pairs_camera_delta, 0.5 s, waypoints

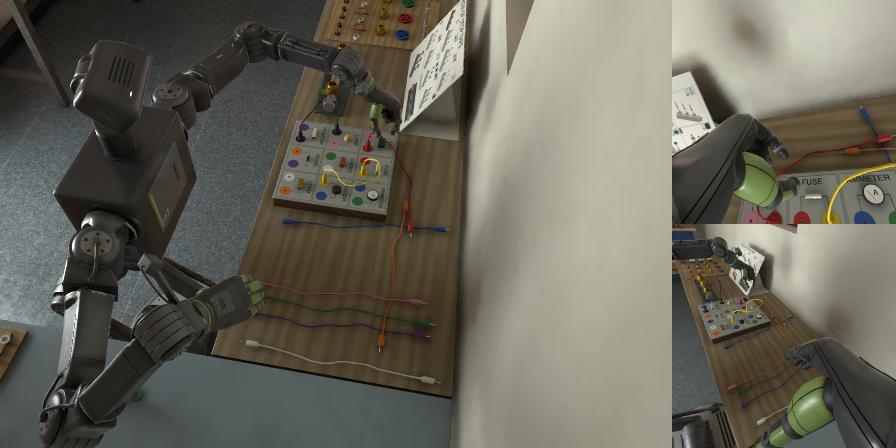R -207 129 973, -26 15 95, 87 -39 30, 96, tips 15 -12 123, 21 106 124, 4 106 125, -13 107 122, -28 104 102. L 139 -258 1498, 3 79 61, -99 12 -12, 13, tips 15 -27 124, 15 -67 125, 6 -43 74, -10 -40 66, -21 -39 60. Base. Camera 1247, 2 -59 -81

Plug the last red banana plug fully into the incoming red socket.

R: position x=+0 y=+0 z=+0 thumb thumb_x=+0 thumb_y=+0 thumb_z=+0 index index_x=+0 index_y=+0 index_z=+0 | L: position x=+32 y=+69 z=-35 rotation rx=-8.9 ry=+2.6 rz=+1.7 grip=+1 thumb thumb_x=+0 thumb_y=+0 thumb_z=+0 index index_x=-1 index_y=+0 index_z=+0 middle middle_x=+0 middle_y=+0 middle_z=+0 ring ring_x=+0 ring_y=+0 ring_z=+0 little little_x=+0 little_y=-1 little_z=-1 | base forward=+0 left=+0 turn_left=+0.0
